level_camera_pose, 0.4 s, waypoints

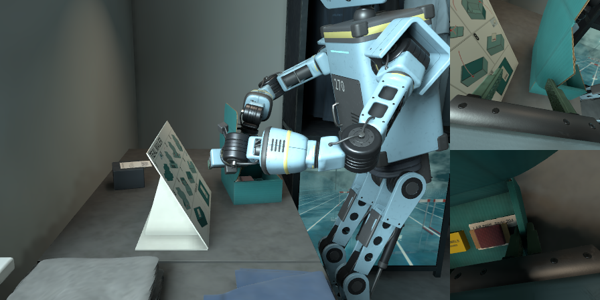R 66 483 1570, -21 98 -4, -17 1 99, 9. L 1 380 1245, -15 48 87, 98 0 17, 80. Base. Camera 540, 0 26 97, 100 -1 0
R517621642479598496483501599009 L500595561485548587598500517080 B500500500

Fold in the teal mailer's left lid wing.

R516621642479598495483501599000 L511595572485548587598500517080
